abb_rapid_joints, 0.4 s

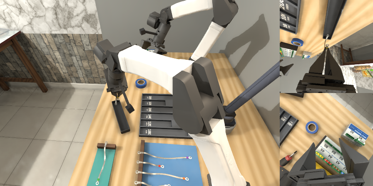R joints -32 -16 128 53 62 102, 339 -337 923, 43 28 -86, 73 -67 15, 75. L joints 41 36 62 52 81 -23, 437 -47 905, 25 -44 -86, 91 41 6, 5. Camera 288 394 1367, 8 -71 -70, -100 -9 -3
T_ROB_R: MoveAbsJ [-32.0,-15.7,128.3,53.4,62.5,101.5], vmax, fine, tool0;
T_ROB_R: g_MoveTo 75.0;
T_ROB_L: MoveAbsJ [41.5,36.5,62.4,52.0,80.8,-22.9], vmax, fine, tool0;
T_ROB_L: g_MoveTo 5.1;

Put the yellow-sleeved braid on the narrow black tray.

T_ROB_L: MoveAbsJ [39.7,30.7,72.1,51.5,80.8,-24.6], vmax, fine, tool0;
T_ROB_L: g_MoveTo 0.0;
